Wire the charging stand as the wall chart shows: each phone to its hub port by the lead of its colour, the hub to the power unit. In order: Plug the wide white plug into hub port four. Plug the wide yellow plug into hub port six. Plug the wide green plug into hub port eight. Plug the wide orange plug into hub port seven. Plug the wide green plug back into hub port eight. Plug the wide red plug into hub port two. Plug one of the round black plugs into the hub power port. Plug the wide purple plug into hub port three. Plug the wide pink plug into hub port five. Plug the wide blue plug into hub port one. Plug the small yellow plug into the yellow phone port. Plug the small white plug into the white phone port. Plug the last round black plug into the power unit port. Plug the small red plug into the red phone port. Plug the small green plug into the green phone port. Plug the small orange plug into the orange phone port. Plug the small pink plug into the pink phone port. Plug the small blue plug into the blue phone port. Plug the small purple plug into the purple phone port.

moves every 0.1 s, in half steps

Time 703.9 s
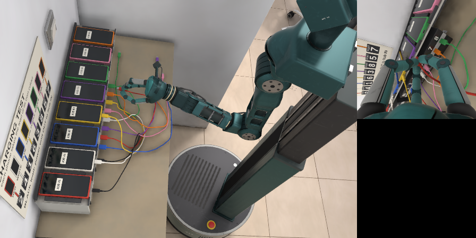C560 R492769422407534515533594490004t500497647i512507652m488507652e614781401

R519456426497496493500
R521464419499492490500
R522474414500488488500
R520482410502486489500
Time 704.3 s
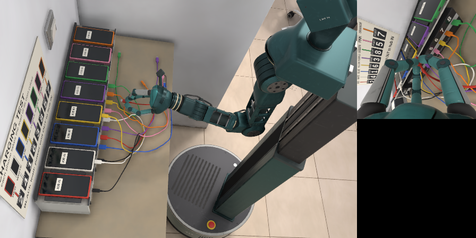C560 R497762405409541509540591492004t500497647i512507652m488507652e616781405

R512492408501486491500
R503496407500486493500
R496502407502488494500
R491508406500492496500
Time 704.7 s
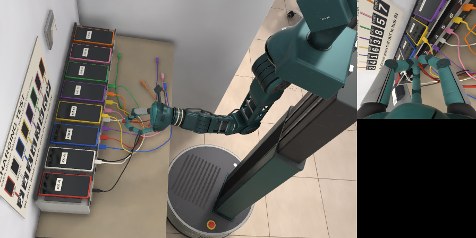C560 R497762384411545502545589497004t500497647i512507652m488507652e611782407

R491510406499494497500
R491510406
R491510406
R491510406499500502500
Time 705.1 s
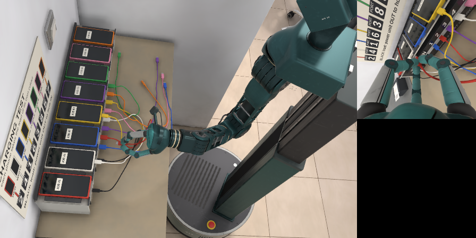C560 R496764364411546501546589498004t500497647i512507652m488507652e602782403

R494508417
R496506436499500502500
R499502464499500502500
hold
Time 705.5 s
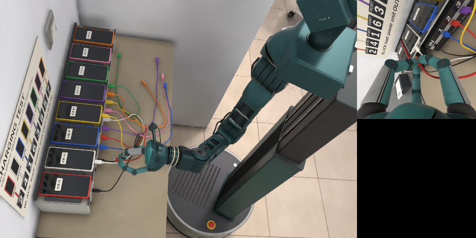C560 R495765353410544501544590497004t500497647i512507652m488507652e596782396

hold
hold
hold
hold
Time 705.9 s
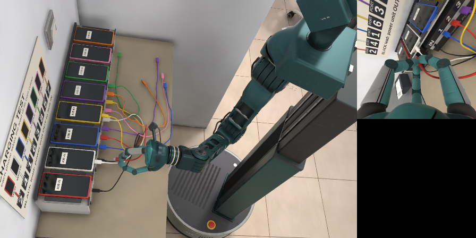C560 R495765353410544501544590497004t500497647i512507652m488507652e596782396

hold
hold
hold
hold
R491498477500502500500
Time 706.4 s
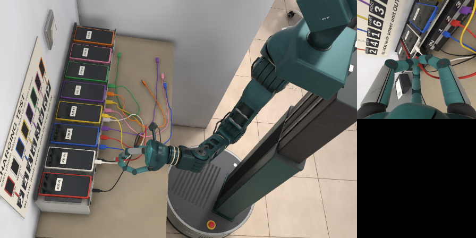C560 R495765353410544501544590497004t500497647i512507652m488507652e596782396

R479496451
R468498425501502503500
R464508412501502503500
R468528420500500500500
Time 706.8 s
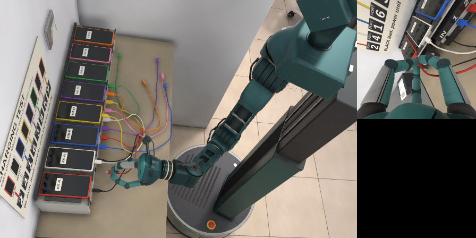C560 R489765339410543503543590497004t500497647i512507652m488507652e588779385

R477544440499498497500
R475540469499496497500
R470526490
R477514502
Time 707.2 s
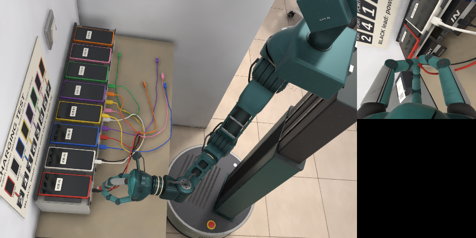C560 R483773331410544502544590497004t500497647i512507652m488507652e583777380

R492504502498500499500
hold
hold
hold
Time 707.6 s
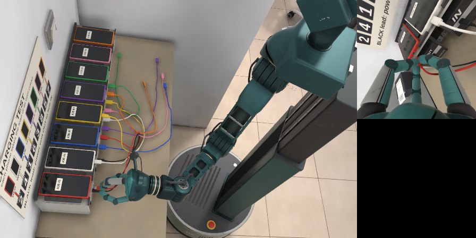C560 R482773331410545501544589497004t500497647i512507652m488507652e583777380

hold
hold
hold
hold
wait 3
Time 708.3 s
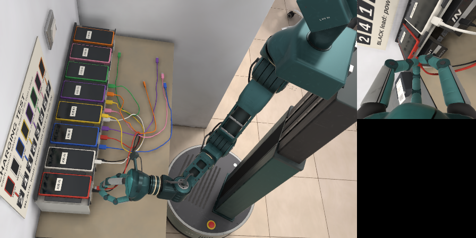C560 R482773331411545501545589497004t500497647i512507652m488507652e583777380

hold
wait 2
R496498500498500499500
R490498501
R489498502499502497500
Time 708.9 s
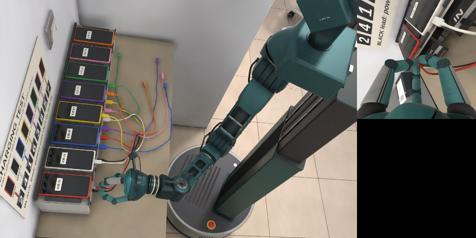C560 R481773331411545501545589496004t500497647i512507652m488507652e582776379

R492500502
R494500501500500500500
hold
hold
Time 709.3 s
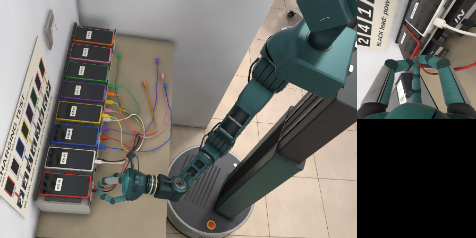C560 R480773331411546501545589496004t500497647i512507652m488507652e581776379

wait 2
R497500501
R496500500
R493500500
hold
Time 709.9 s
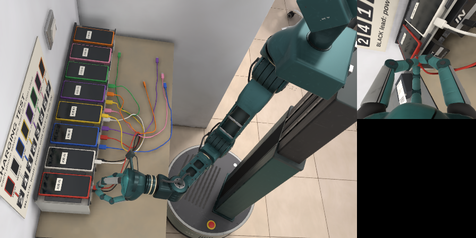C560 R479773331411546501546589496004t500497647i512507652m488507652e581776379

R496500500
R496498500
R493498500
hold
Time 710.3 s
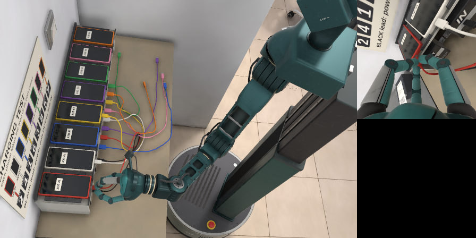C560 R478773331411546501546589496004t500497647i512507652m488507652e580776378

hold
hold
R494500501
hold
hold
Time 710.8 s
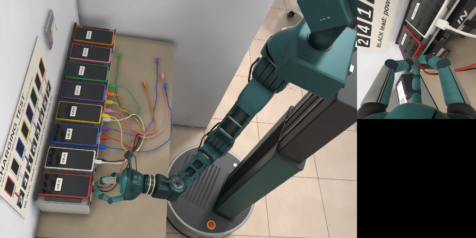C560 R478773331411546501546589496004t500497647i512507652m488507652e580775378

hold
hold
R497502501
hold
R498500499
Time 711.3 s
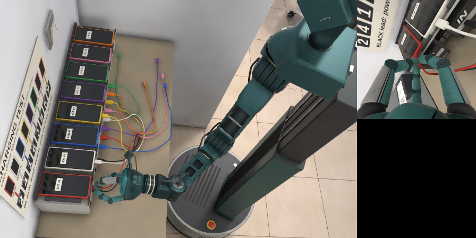C560 R478773331411546501546589496004t500497647i512507652m488507652e580776378

R501498498
R497496501
hold
R496498500
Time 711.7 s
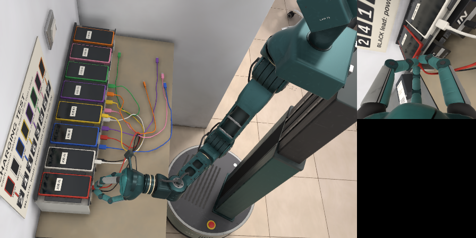C560 R478773331411546501546589496004t500497647i512507652m488507652e580775378

hold
R494502501
R494502501
R493500500
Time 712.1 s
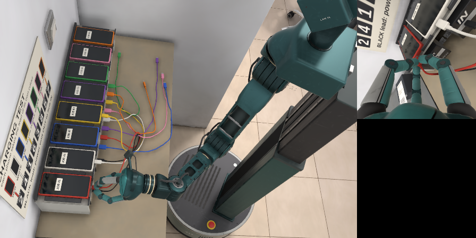C560 R478773331411546501546589496004t500497647i512507652m488507652e580775378

hold
hold
R491502499
R490502501
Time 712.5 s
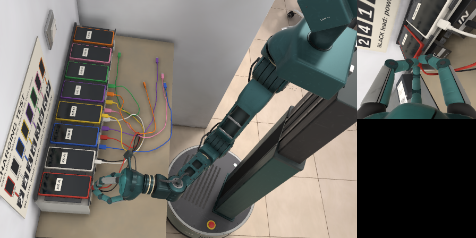C560 R478772331411546501546589496004t500497647i512507652m488507651e580775378

R490502501499500497500
R490502501
hold
R487502501501502498500
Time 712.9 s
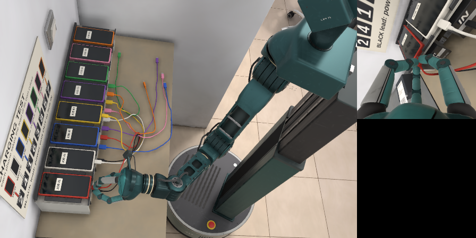C560 R477772331412547501547588496004t500497647i512507651m488507651e579775378

R487502501500502496500
R487502501
hold
R497502501
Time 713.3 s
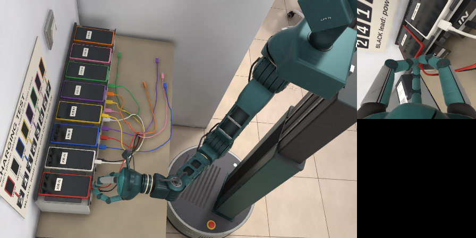C560 R477772331413549502548587496004t500497647i512507651m488507651e579775377

hold
hold
hold
hold
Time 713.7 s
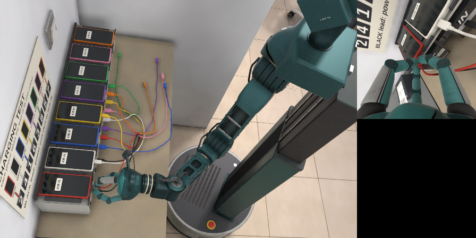C560 R477772331413549502548587496004t500496647i512507652m488507651e579775377

hold
hold
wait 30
R494504501
hold
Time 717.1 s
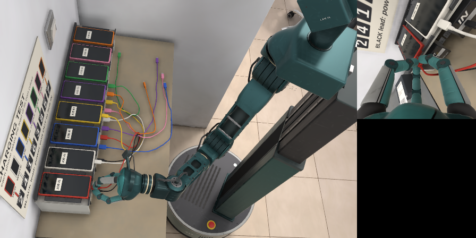C560 R477772331413549502548587495004t500497647i512507651m488507651e579775377

R494506501
hold
R492504502
hold
R489504502
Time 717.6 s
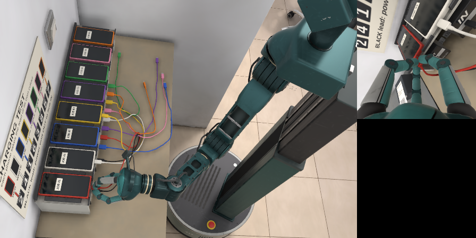C560 R477773331413549502548587496004t500496647i512507651m488507651e579775377

R487504501
R487504501
hold
hold
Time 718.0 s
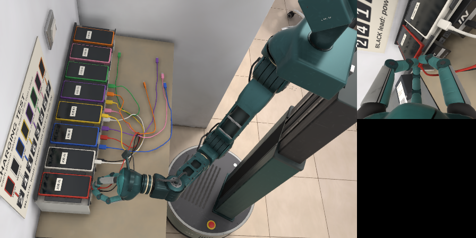C560 R477773331413549502548587496004t500497647i512507651m489507651e579775377

R492504502
R494504501
hold
hold
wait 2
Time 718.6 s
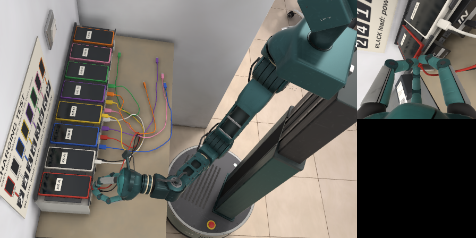C560 R477773331413549502548587495004t500497647i512507651m488507651e579775377

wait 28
R493504503
R491504503
hold
R489504502
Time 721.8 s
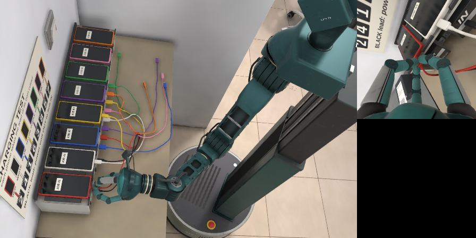C560 R477773331413549502548587496004t500497647i512507651m488507651e579775377

hold
R486504503
hold
hold
R489504502
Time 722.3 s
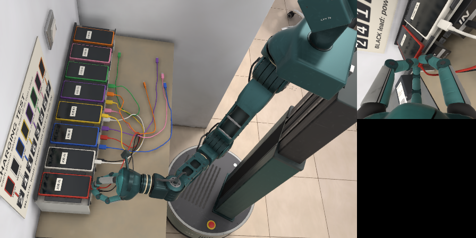C560 R476773331413549502548587496004t500497647i512507651m488507651e578775377

hold
hold
hold
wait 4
R497502501
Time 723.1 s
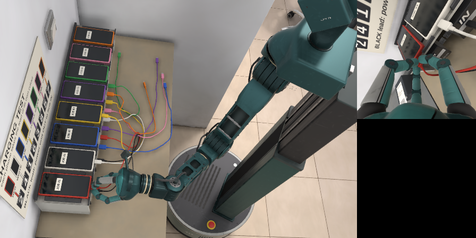C560 R476773331413549502548587495004t500497647i512507651m488507651e578774377

hold
hold
hold
hold
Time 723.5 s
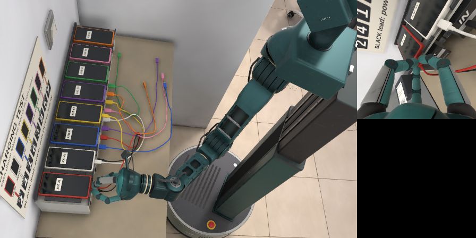C560 R476773331413549502548587495004t500496647i512507652m488507651e579775377

R498500499
hold
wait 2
R497502501m513492492
R493502503t500496502i490494495m509495495
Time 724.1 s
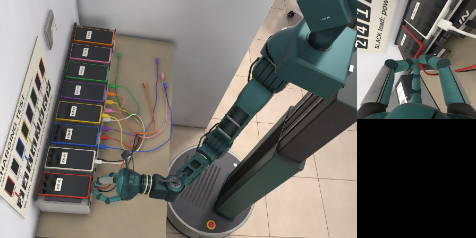C560 R476773331413549502548587495004t500496647i512507652m488507651e579775377

R491504503t500490504i498499499m502499499
Rt500486505i503502501m496502501
Ri504502501m496502501
R494502501i504502501m496502501
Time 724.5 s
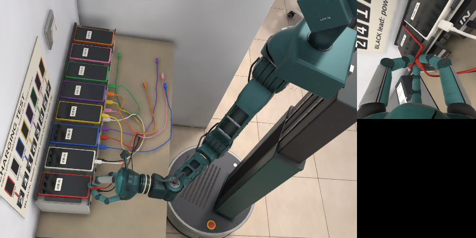C560 R475773331413549502548587495016t500484652i514508652m485508652e578774377

hold
Ri503502501
Ri503502501m498501501
Rm498501501
R500502500
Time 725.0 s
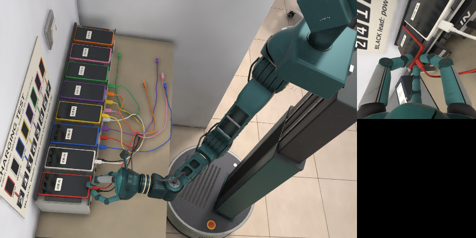C560 R475773331413549502548587495020t500482652i516509652m484509652e578774377

R503500499
R504496500
R507488500i501500500
R512482500i499499500m501499500
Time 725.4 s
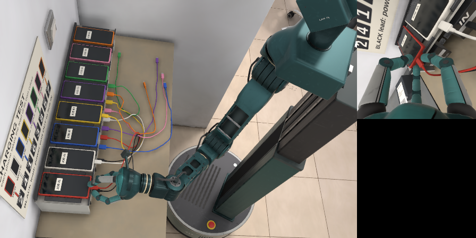C560 R476772331413549502548587495022t500482652i517510653m483510653e579775377

R517480499
R519480500
R512488500
hold
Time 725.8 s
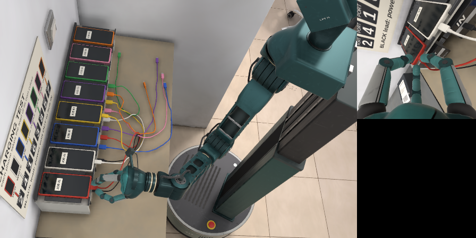C560 R479768331413549502548587495020t500482652i516509653m484509653e580775377

R500500500
hold
hold
R518494505t500505500i495497499m505497499
R534488517499500502500
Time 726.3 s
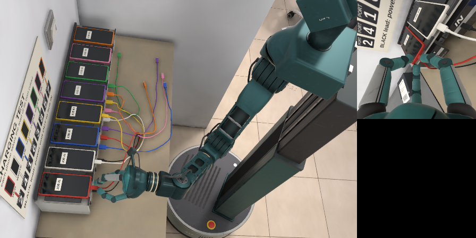C560 R482768332413549502548587495016t500484652i514508653m486508653e581775378

R524488556497500508500t500505500i495497500m505497500
R504490598497498512500t500502499i497498499m503498499
R492490623496500514500t500509496i489494494m511493494
R493490629496500514500t500502500i498499499m503498499
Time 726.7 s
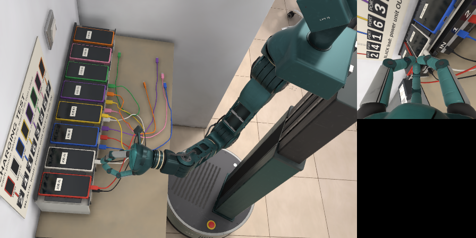C560 R483765353409541500541591493000t500491651i507504650m493504650e588780390

R498494629497502512500t500506497i492495495m508495495
R500496629497504512500t500498502i503501503m497502503
R503496628498506511500i502501502m497502502
R506498628497506508500
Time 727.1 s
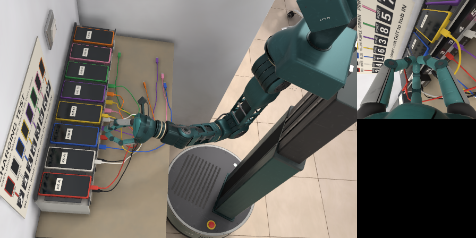C560 R483764380406534501534594490004t500489652i509505652m491505652e599782402

R508504629498506506500
R508508629500508504500
R510514628499510502500
R511518624500510500500
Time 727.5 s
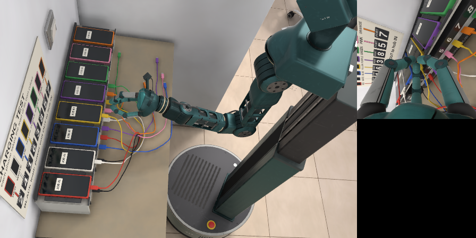C560 R485767408405532506531594487006t500489653i509505652m490506653e608782404

R513528620501510498500
R513532616503510495500
R512540610503508492500
R512544603504506491500
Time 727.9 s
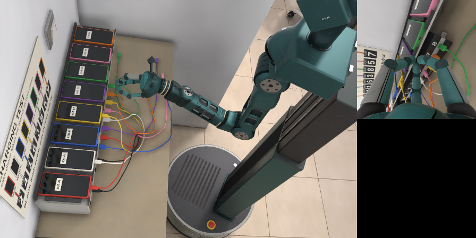C560 R487774432407536511534593487006t500489653i509505652m490506653e609782401

R513550601505506489500
R513552599503506488500
R514556597504504486500
R515558595504502486500
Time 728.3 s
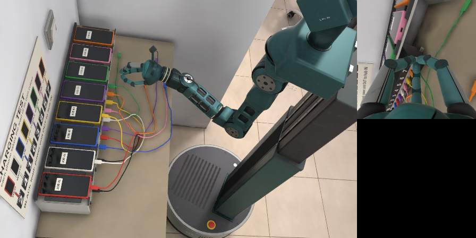C560 R490786453411543515542590489006t500489653i509505652m490506653e603782403

R515558591504500483500
R515556584502498482500
R515546565500498486500
R513534546500498488500
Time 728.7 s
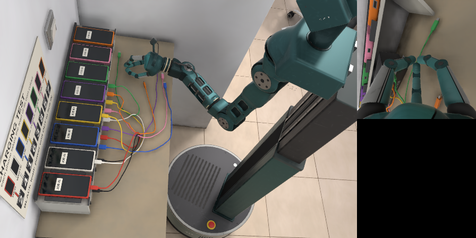C560 R494797469416552514551585491006t500489653i509505652m490506653e596782410

R508518524
hold
hold
hold
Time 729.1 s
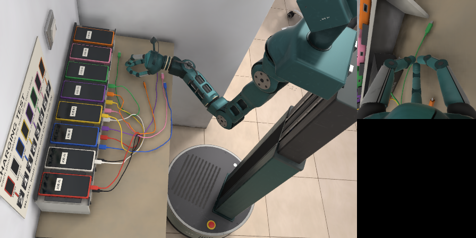C560 R494798471417554514553584491006t500489653i509505652m490506653e595782412

hold
R476502501
R451504502
R441504503
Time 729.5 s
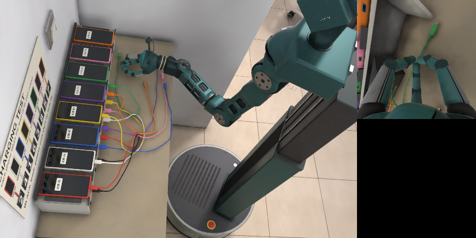C560 R488799471417554514553584491006t500489653i509505652m490506653e592781414

R444506502
R457510501
R471512500
R486516500
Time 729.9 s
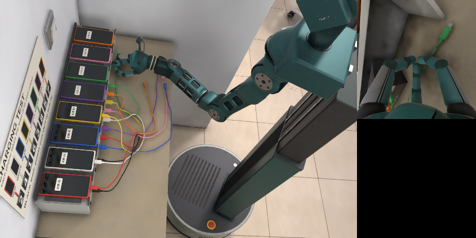C560 R479801472417554514553584491006t500489653i509505652m490506653e586779418

R494520501502502501500
R497518501
R500514500500500500500
R506506499
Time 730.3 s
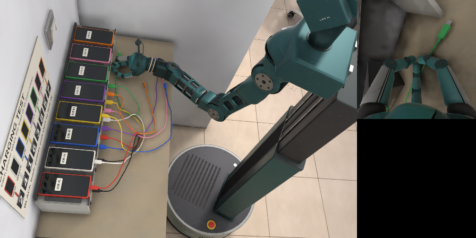C560 R479804472417553514553585491005t500489653i509505652m490506652e585779418

R512504500
R522504500
R533504500i501500500
R539504499
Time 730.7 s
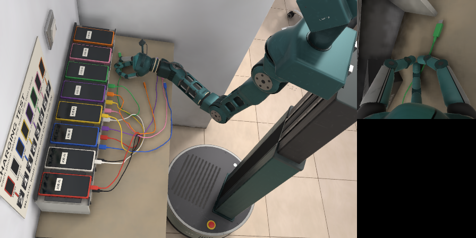C560 R484804472417553514553585491005t500489653i509505652m491505652e588780417

R540504497
R539504499
R537504498
R539504499i501501501
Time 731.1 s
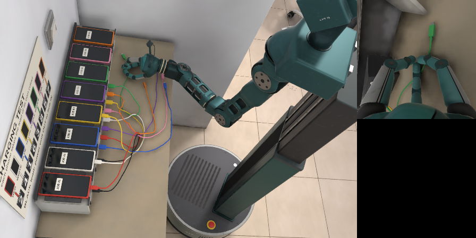C560 R492804471417553514553585491005t500489653i510506652m491505652e593781414

R537504498
R539504499
R536504499
R522498500
